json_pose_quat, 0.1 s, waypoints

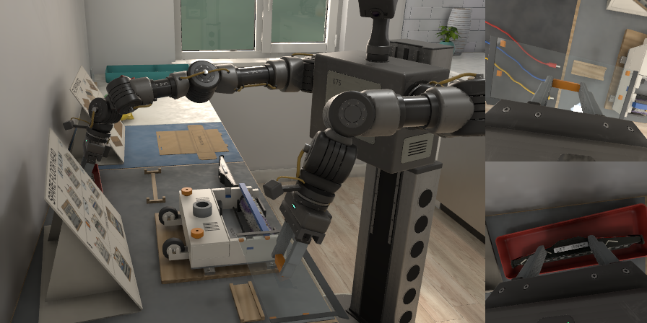R 799 -385 31, 37 -8 -92, -21 -98 0, 82. L 642 404 123, 33 -12 -94, -33 -94 0, 49. Base. Camera 1120 1040 616, -49 -80 -36, -86 51 2
{"right": {"position": [0.799, -0.385, 0.031], "rotation": [0.021, 0.975, -0.106, 0.193], "gripper": 0.082}, "left": {"position": [0.642, 0.404, 0.123], "rotation": [0.032, 0.970, -0.165, 0.173], "gripper": 0.049}, "base": [0.000, 0.000, 0.000]}

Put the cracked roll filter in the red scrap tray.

{"right": {"position": [0.799, -0.385, 0.038], "rotation": [0.019, 0.975, -0.106, 0.193], "gripper": 0.090}, "left": {"position": [0.643, 0.404, 0.123], "rotation": [0.032, 0.970, -0.165, 0.178], "gripper": 0.039}}
